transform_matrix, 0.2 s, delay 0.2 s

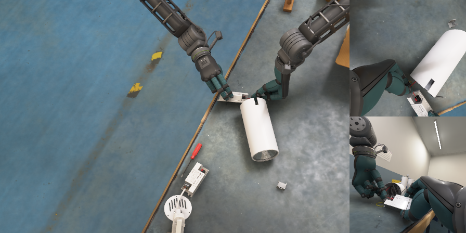R 470 213 32, 35 70 -63, 66 29 69, 34, tips 15 22 124, 23 71 126, 6 71 125, -10 43 56. L 448 303 28, 41 -71 -57, 0 -63 78, 0, tips 14 -39 126, 17 -49 125, 7 -44 68, -10 -41 60. Base. Camera 1242 498 1352, -42 -27 -87, -42 90 -8
right matrix: -0.668 0.657 0.349 0.470 0.654 0.294 0.698 0.213 0.355 0.695 -0.626 0.032; gripper: 0.034; thumb: 0.015 0.022 0.124; index: 0.023 0.071 0.126; middle: 0.006 0.071 0.125; ring: -0.010 0.043 0.056
left matrix: 0.912 0.000 0.409 0.448 0.319 -0.627 -0.710 0.303 0.257 0.779 -0.573 0.028; gripper: 0.000; thumb: 0.014 -0.039 0.126; index: 0.017 -0.049 0.125; middle: 0.007 -0.044 0.068; ring: -0.010 -0.041 0.060
base: 0.000 0.000 0.000

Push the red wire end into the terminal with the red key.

right matrix: -0.668 0.657 0.351 0.471 0.655 0.294 0.696 0.212 0.354 0.695 -0.626 0.033; gripper: 0.019; thumb: 0.017 0.049 0.116; index: 0.022 0.057 0.122; middle: 0.005 0.058 0.121
left matrix: 0.912 0.001 0.409 0.447 0.319 -0.628 -0.710 0.307 0.257 0.778 -0.574 0.028; thumb: 0.015 -0.050 0.123; index: 0.018 -0.042 0.123
